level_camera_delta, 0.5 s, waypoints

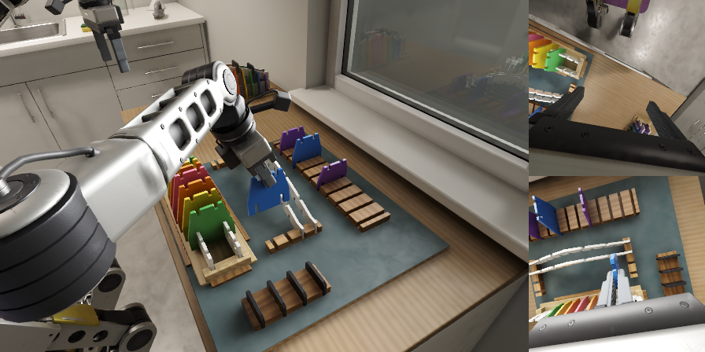R -15 366 463, 34 93 17, 46 0 -89, 5. L -371 234 774, 0 100 0, -64 0 77, 110. Base. Camera 528, -3 61 79, 100 5 0

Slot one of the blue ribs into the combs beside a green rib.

R408489456500501501495 L501500499500500500500 B500500500
